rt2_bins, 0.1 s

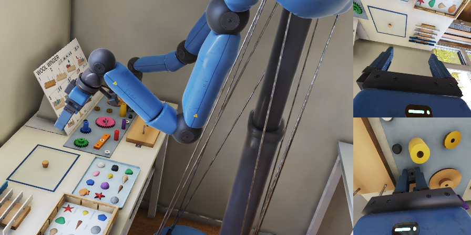R 464 -423 20, 1 0 -100, 100 0 1, 21. L 482 285 356, 43 0 -90, 0 100 0, 94. Base. Camera 31 1371 1071, 10 -86 -50, -97 -20 15

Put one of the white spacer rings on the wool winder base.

0 128 128 134 128 128 128 255 128 128 128 128 128 128 0 128 128 128
